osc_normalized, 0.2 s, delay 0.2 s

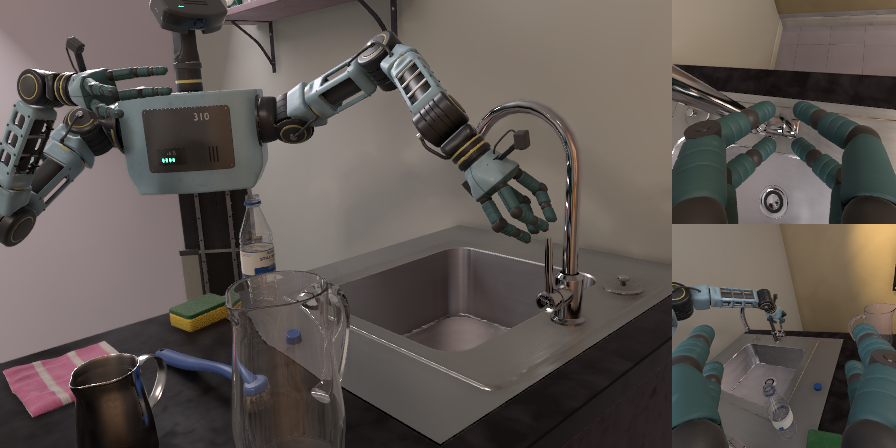R 396 -5 1322, 38 92 -7, 89 -39 -25, 112, tips 19 -66 131, 19 66 131, -19 66 131, -19 -66 131. L 569 625 1086, 31 59 -74, 73 -65 -21, 13, tips 19 15 130, 19 -15 129, -19 -15 129, -19 15 129. Camera 1386 319 1306, -97 0 -24, 2 100 -6

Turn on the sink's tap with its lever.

[0.002, 0.001, -0.001, 0.000, 0.000, 0.000, -1.00, 0.000, 0.000, 0.000, 0.000, 0.000, 0.000, 0.000, 0.000, 0.000, 0.000, 0.000, 0.000, 0.013, 0.025, -0.087, 0.000, 0.000, 0.000, 0.66, 0.000, 0.000, 0.000, 0.000, 0.000, 0.000, 0.000, 0.000, 0.000, 0.000, 0.000, 0.000]
